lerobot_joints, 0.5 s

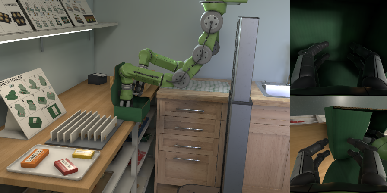R joints -20 -1 30 81 160 116 75, 501 37 979, 14 39 -91, -3 92 39, 46, tips 18 -33 147, 18 29 146, -18 33 146, -18 -33 147. L joints -1 12 12 76 136 125 48, 523 190 898, 0 0 -100, -2 100 0, 50, tips 18 33 146, 18 -33 147, -18 -33 147, -18 33 146. Torso joints 845. Base. Camera 81 1855 1477, 19 -95 -27, -98 -20 2
{"right_j1.pos": -19.6, "right_j2.pos": -0.9, "right_j3.pos": 30.4, "right_j4.pos": 80.9, "right_j5.pos": 160.3, "right_j6.pos": 115.5, "right_j7.pos": 74.9, "right_grip.pos": 37, "right_thumb_x.pos": 18.3, "right_thumb_y.pos": -32.9, "right_thumb_z.pos": 146.7, "right_index_x.pos": 18.4, "right_index_y.pos": 29.3, "right_index_z.pos": 146.1, "right_middle_x.pos": -18.4, "right_middle_y.pos": 32.8, "right_middle_z.pos": 146.3, "right_ring_x.pos": -18.4, "right_ring_y.pos": -32.8, "right_ring_z.pos": 146.5, "left_j1.pos": -0.8, "left_j2.pos": 11.8, "left_j3.pos": 12.3, "left_j4.pos": 76.5, "left_j5.pos": 136.4, "left_j6.pos": 125.0, "left_j7.pos": 48.1, "left_grip.pos": 40, "left_thumb_x.pos": 18.4, "left_thumb_y.pos": 33.4, "left_thumb_z.pos": 146.5, "left_index_x.pos": 18.4, "left_index_y.pos": -32.7, "left_index_z.pos": 146.6, "left_middle_x.pos": -18.4, "left_middle_y.pos": -33.2, "left_middle_z.pos": 146.6, "left_ring_x.pos": -18.4, "left_ring_y.pos": 33.0, "left_ring_z.pos": 146.5, "t1.pos": 845.2, "forward.pos": 0.0, "left.pos": 0.0, "turn_left.pos": 0.0}

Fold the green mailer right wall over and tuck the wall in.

{"right_j1.pos": -20.0, "right_j2.pos": 0.1, "right_j3.pos": 28.1, "right_j4.pos": 79.6, "right_j5.pos": 163.9, "right_j6.pos": 111.1, "right_j7.pos": 77.2, "right_grip.pos": 44, "right_thumb_x.pos": 18.3, "right_thumb_y.pos": -32.9, "right_thumb_z.pos": 146.6, "right_index_x.pos": 18.4, "right_index_y.pos": 39.2, "right_index_z.pos": 147.6, "right_middle_x.pos": -18.4, "right_middle_y.pos": 33.1, "right_middle_z.pos": 146.4, "right_ring_x.pos": -18.4, "right_ring_y.pos": -33.1, "right_ring_z.pos": 146.5, "left_j1.pos": -0.9, "left_j2.pos": 12.1, "left_j3.pos": 11.3, "left_j4.pos": 75.6, "left_j5.pos": 137.4, "left_j6.pos": 123.2, "left_j7.pos": 49.3, "left_grip.pos": 48, "left_thumb_x.pos": 18.4, "left_thumb_y.pos": 32.8, "left_thumb_z.pos": 146.7, "left_index_x.pos": 18.4, "left_index_y.pos": -43.0, "left_index_z.pos": 148.6, "left_middle_x.pos": -18.4, "left_middle_y.pos": -34.2, "left_middle_z.pos": 146.7, "left_ring_x.pos": -18.4, "left_ring_y.pos": 37.4, "left_ring_z.pos": 147.7, "t1.pos": 844.4, "forward.pos": 0.0, "left.pos": 0.1, "turn_left.pos": 0.0}
